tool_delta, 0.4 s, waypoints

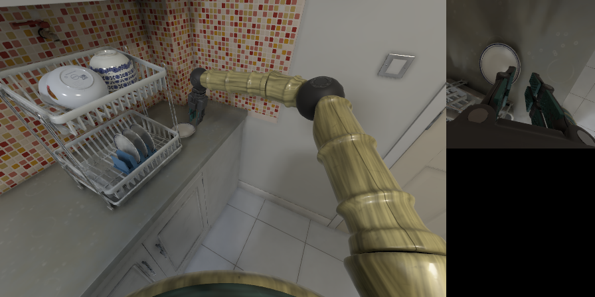R -141 521 813, -19 97 17, 86 25 -44, 30. Base. Camera 1494, 0 67 74, 100 0 0

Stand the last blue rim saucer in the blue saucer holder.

R493480510500494505503 B500500500
